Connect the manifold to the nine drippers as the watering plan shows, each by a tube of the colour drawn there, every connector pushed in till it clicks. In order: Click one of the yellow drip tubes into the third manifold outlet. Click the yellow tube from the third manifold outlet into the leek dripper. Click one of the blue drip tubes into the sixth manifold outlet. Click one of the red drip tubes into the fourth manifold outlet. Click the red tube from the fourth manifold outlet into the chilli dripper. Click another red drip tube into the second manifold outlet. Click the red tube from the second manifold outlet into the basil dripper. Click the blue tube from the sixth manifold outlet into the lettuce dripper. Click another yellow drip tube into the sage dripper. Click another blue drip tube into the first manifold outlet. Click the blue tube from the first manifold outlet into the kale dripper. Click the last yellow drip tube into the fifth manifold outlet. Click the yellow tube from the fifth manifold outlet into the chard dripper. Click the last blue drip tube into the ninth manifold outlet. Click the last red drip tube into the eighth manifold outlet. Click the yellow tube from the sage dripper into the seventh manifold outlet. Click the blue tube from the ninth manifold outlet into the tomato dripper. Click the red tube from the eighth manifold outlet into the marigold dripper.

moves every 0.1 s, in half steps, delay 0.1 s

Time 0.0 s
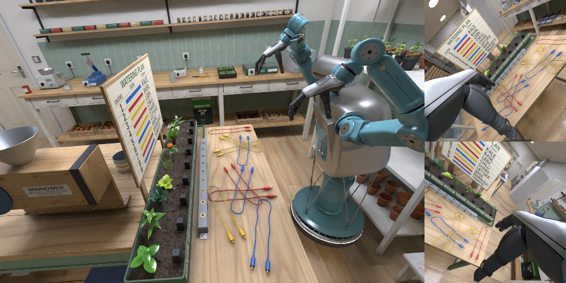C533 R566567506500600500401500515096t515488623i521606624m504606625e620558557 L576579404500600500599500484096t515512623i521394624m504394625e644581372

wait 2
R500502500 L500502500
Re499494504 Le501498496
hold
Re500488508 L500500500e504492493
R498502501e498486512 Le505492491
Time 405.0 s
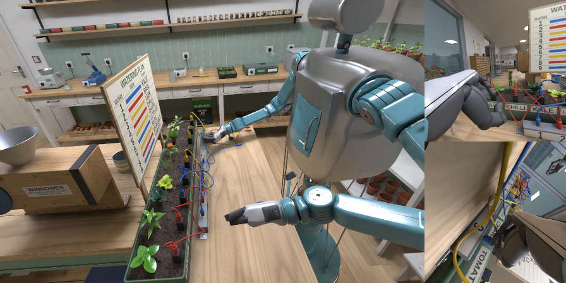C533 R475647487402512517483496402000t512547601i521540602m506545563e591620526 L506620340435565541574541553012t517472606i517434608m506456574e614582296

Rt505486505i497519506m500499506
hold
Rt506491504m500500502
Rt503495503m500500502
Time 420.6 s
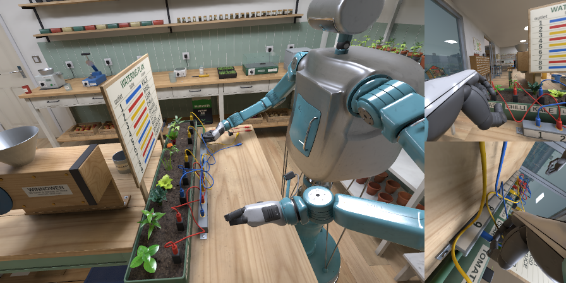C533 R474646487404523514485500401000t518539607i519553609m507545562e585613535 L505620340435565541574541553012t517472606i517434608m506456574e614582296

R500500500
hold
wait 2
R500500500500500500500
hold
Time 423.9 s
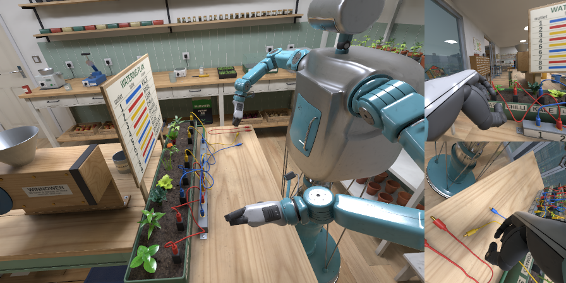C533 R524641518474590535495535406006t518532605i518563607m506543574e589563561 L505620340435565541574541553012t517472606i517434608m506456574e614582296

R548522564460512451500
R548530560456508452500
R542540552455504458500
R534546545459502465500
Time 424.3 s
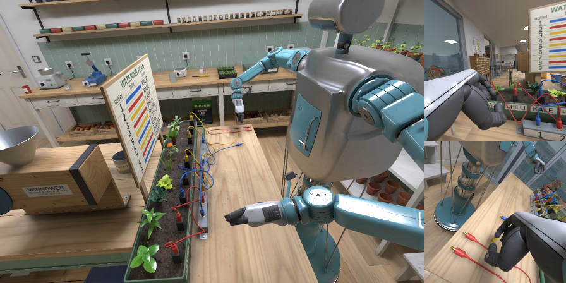C533 R536646531511599508496508400008t518531606i518564608m507543574e589563561 L506620340435565541574541553012t517472606i517434608m506456574e614582296

R525546531469500475500
R515542517481498483500
R508530508490498490500
R502514502498500496500
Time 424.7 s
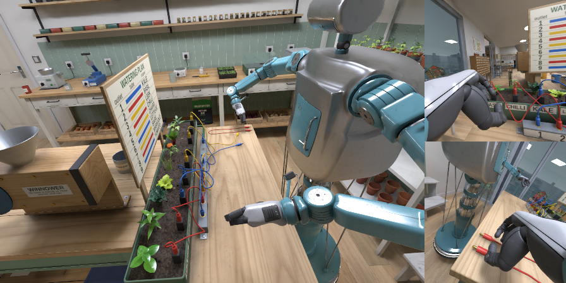C533 R542655536531594484495484401008t518531606i518564608m507543574e583577558 L505621340435565541574541553012t517472606i517434608m506456574e614582296

hold
hold
hold
R500500502
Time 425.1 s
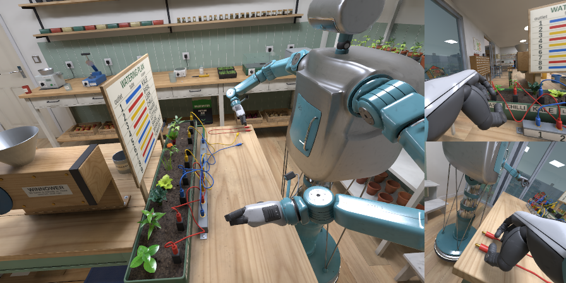C533 R543657537532593483495483402008t518531606i518564608m507543574e582579557 L506620340435565541574541553012t517472606i517434608m506456574e614582296

R502504504500502500500
R506512506500506500500
R506522506502512500500
R502530506502516502500
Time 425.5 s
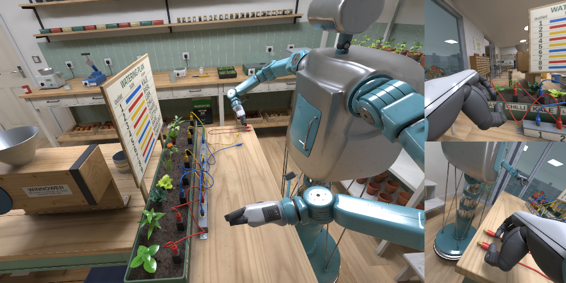C533 R544659538532593482492484402008t518531606i518564608m507543574e582579557 L505621340435565541574541553012t517472606i517434608m506456574e614582296

R500528502500512502500
R500522500500506500500
R500512500
Rt499502500i500497500
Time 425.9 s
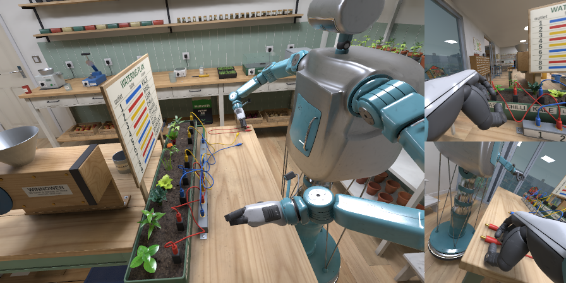C533 R544664538530593480484484402008t518531606i518564608m507543574e583581556 L505621340435565541574541553012t517472606i517434608m506456574e614582296

Rt499504501i500495500
R502502500
Ri501495500
Rt500500499i500497498
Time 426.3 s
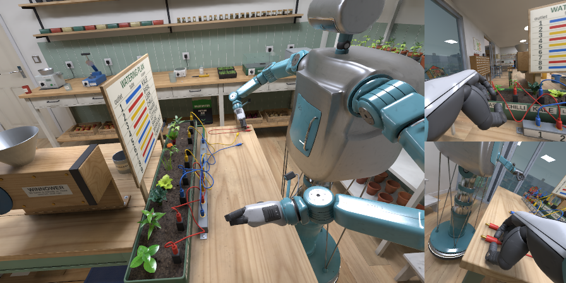C533 R544664538530593480484485402002t518534606i518560608m507543574e583581556 L506621340435565541574541553012t517472606i517434608m506456574e614582296

Rt501508495i502491494m500500497
Rt502515491i503485490
Rt501513493i502488493m500500497
Rt500509496i501491496m500500497
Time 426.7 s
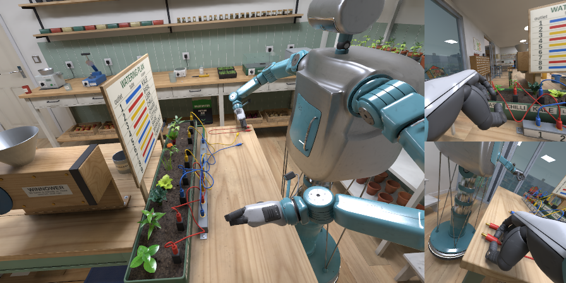C533 R544664538530593480485484402001t519535605i519558607m507543572e583582556 L505621340435565541574541553012t517472606i517434608m506456574e614582296

Rt500507497i502492497m500500497
Rm500500497
R500490498t500509495i502490495m500500497
R498470498502500500500t500510495i501489494m500500497
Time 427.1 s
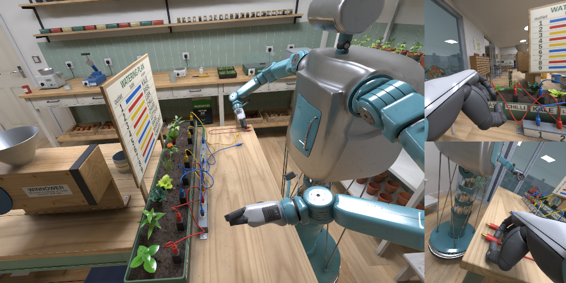C533 R544663538530593480485484402001t519535606i519558607m507544568e583581556 L505621340435565541574541553012t517472606i517434608m506456574e614582296

R486448488508504496500t500512494i501488494m500500497
R473430469514508493500m500500497
R456424444522510495500
R439430424530512497500
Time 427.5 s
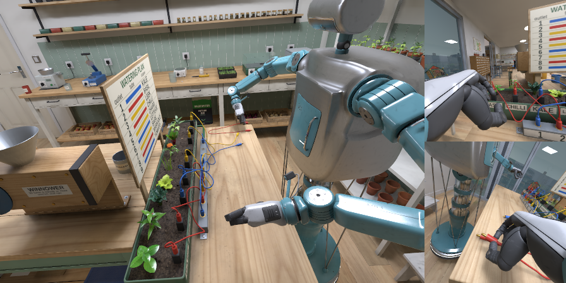C533 R538650532532594489480495402001t518535606i518558608m507544564e585572559 L505620340435565541574541553012t517472606i517434608m506456574e614582296

R429444411536514505500m500501499
R423460405539512515500
R425474405541510526500t501514492i503486492m500501499
R429482409541508537500t501517490i503484490
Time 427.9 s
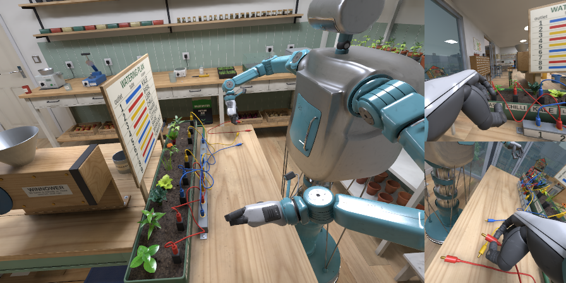C533 R524641516526596511472518406001t518535606i518558608m507544563e581572558 L506621340435565541574541553012t517472606i517434608m506456574e614582296

R433490416538506545500t502519488i504482488
R437496420536504553500t502521486i505480485
R439500426534504559500t502523484i504478483
R440504432530506563500t502524483i505477482
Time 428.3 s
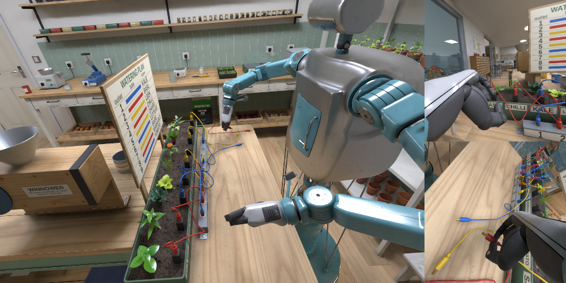C533 R509639499493592538460532414001t519535606i518557608m507545563e571579553 L505621340435565541574541553012t517472606i517434608m506456574e614582296

R442508438528508563500i505477483
R444512440526508565500
R442514444526508567500
R440520446524510567500e481576425
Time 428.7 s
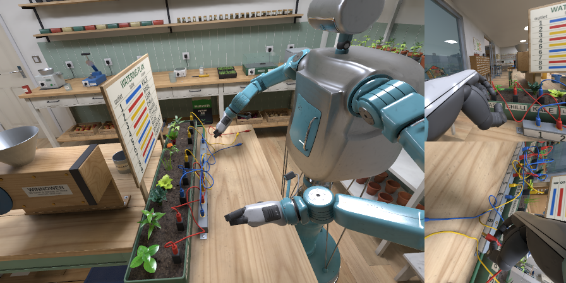C533 R495640485457571555441524423000t519536606i519558608m507545563e563592543 L505621340435565541574541553012t517472606i517434608m506456574e614582296

R440522452522510563500
R439524458520508559500
R445524470514506545500
R455522482509504528500t503525482i506475481
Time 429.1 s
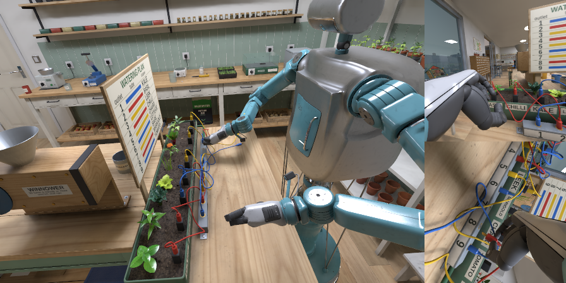C533 R481642475436538567429505429000t519536606i519558608m507545563e560607526 L505621340435565541574541553012t517472606i517434608m506456574e614582296

R468518495505502514500
R486510499t502524484i505477483
R496504502t501521487i504480486m500501499
Rt501517490i504483489m500501498
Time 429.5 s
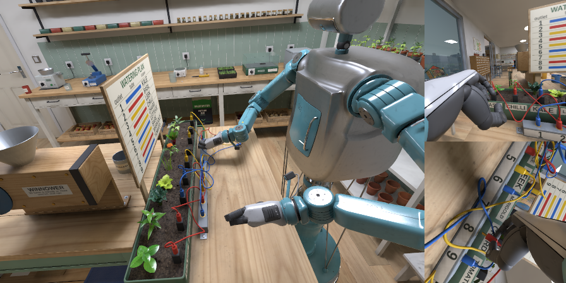C533 R475644474434530569428501430000t519536606i518557608m507545563e558611519 L505620340435565541574541553012t517472606i517434608m506456574e614582296

Rt500513493i502486492
hold
Ri502487492m500500501
R500502502
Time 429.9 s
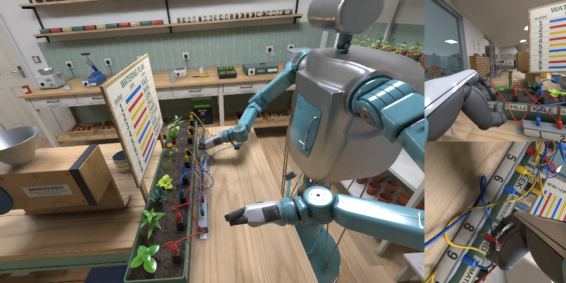C533 R475644474434530569428501430001t518535607i522557609m507546561e558611519 L505621340435565541574541553012t517472606i517434608m506456574e614582296

hold
R500500502
hold
hold
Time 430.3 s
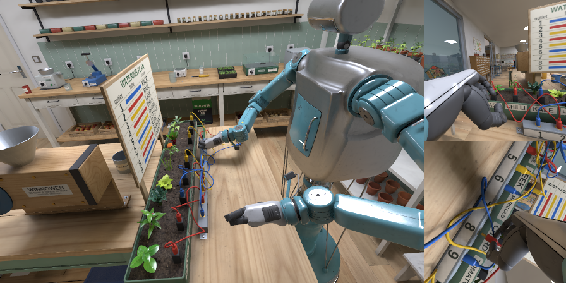C533 R475644474434530569428501430001t518535606i518557609m507546562e558611519 L505621340435565541574541553012t517472606i517434608m506456574e614582296

hold
hold
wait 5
R502504498506502504500t501513494i503488493m500499501
R504506496508500510500t500511495i502489494
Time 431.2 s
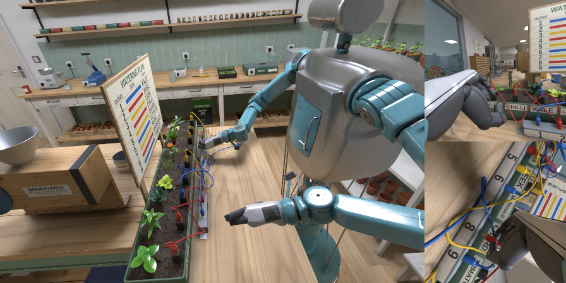C533 R475644474434530569428501430001t518535606i518557609m507546562e558610519 L505621340435565541574541553012t517472606i517434608m506456574e614582296

R504508494506500508500t500510495i500490494
R502508496t501509495i499491495
R500510500
R500510500t501508496i502492495
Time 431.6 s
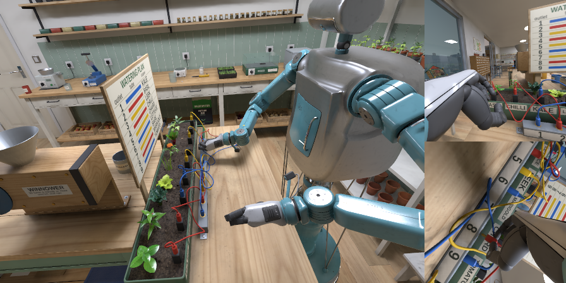C533 R476645474433524570428500431001t518535607i518557609m507545563e559612517 L505620340435565541574541553012t517472606i517434608m506456574e614582296

hold
hold
Rt500509495i501490494
Rt501511495i502489494
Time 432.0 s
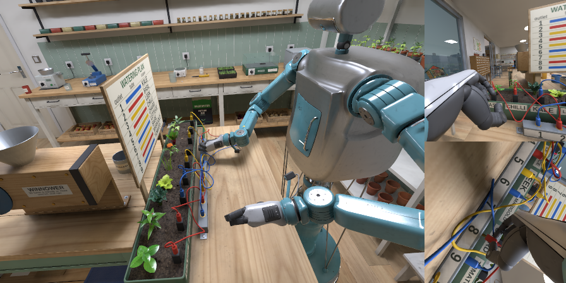C533 R475646473433524570428500431001t518535607i519557609m507545563e559612517 L506621340435565541574541553012t517472606i517434608m506456574e614582296

R500504502t501514493i503487492
R502508502t502519489i504482488
R502514502500500498500t503523485i504478484
R502516500t504525483i506476482
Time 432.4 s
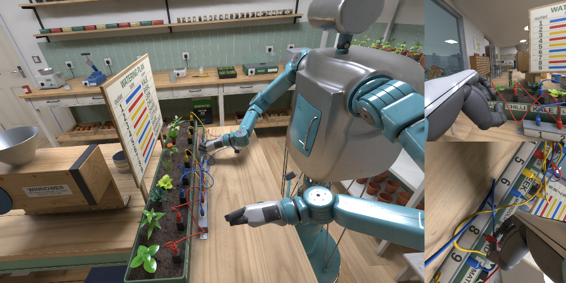C533 R475647474433524570428500431001t518535607i518557609m507545563e559612517 L506621340435565541574541553012t517472606i517434608m506456574e614582296

R504518500502500496500t504526482i506475481
hold
R502512502500500498500i506475480
R502506502
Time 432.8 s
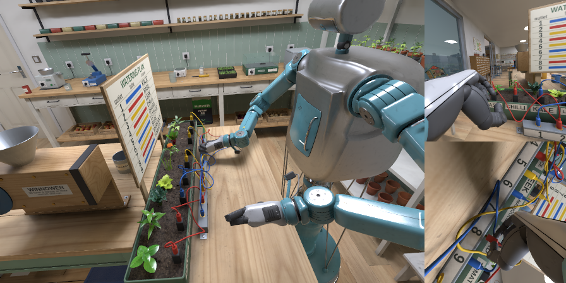C533 R476648474433524570428501431000t517536607i518558609m507545563e559613516 L506621340435565541574541553012t517472606i517434608m506456574e614582296

R500500502500500500500
R500500500
hold
hold
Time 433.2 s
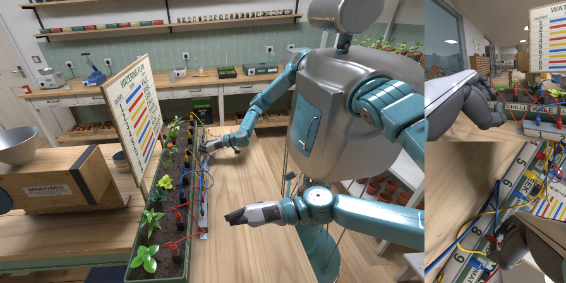C533 R476648474433524570428501431000t517536607i518558609m507545563e559613517 L505621340435565541574541553012t517472606i517434608m506456574e614582296

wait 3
Rt503521486i505480485m500500502
Rt501509494i502492493m500499507
Rt500498499i500502498m500500508
Rt500497500i500504499
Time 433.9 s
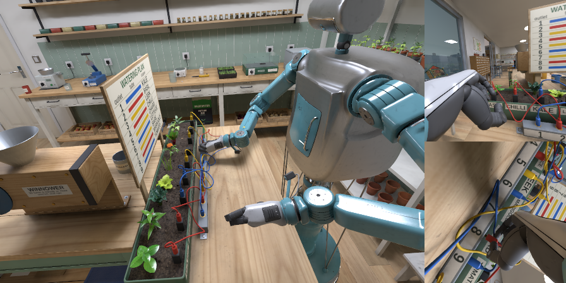C533 R476648474433524570428501431000t517536607i518558609m507544565e559613517 L506620340435565541574541553012t517472606i517434608m506456574e614582296

Rt500496500m499501504
Rt501496500i500503500
R500494500t500496500i499505500m500500502
R500488498e494492504
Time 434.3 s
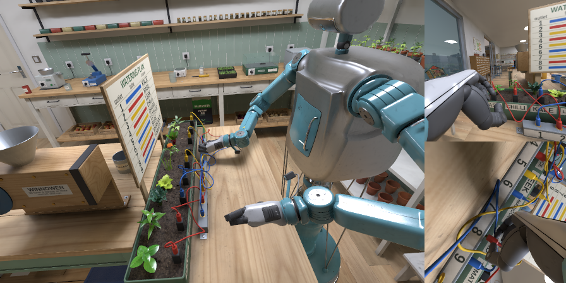C533 R476648474433524570428501431006t518532606i518562608m506545572e559613517 L505620340435565541574541553012t517472606i517434608m506456574e614582296

R498486498i499504500m500499501
R498488498
R500492498i500501500m500499501
Ri500499500
